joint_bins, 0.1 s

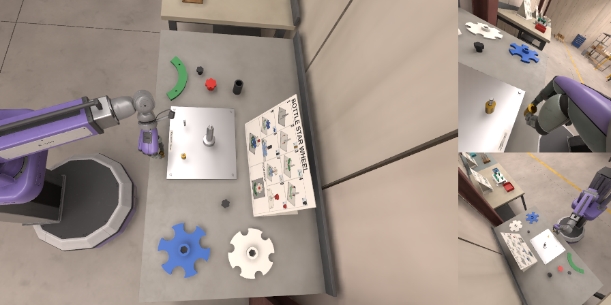R joints -17 91 38 -38 -99 120, 576 29 79, 20 -5 -98, -22 -98 0, 0, tips 15 34 122, 16 63 122, 7 32 71, -8 28 66, -17 31 57. Torso joints 587. Base. Camera 702 -308 1054, 14 31 -94, 99 -9 12

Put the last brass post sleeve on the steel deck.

124 130 133 127 131 120 0 128 128 128 128 128 128 128 128 128 128 128 128 128 128 128 128 128 128 128
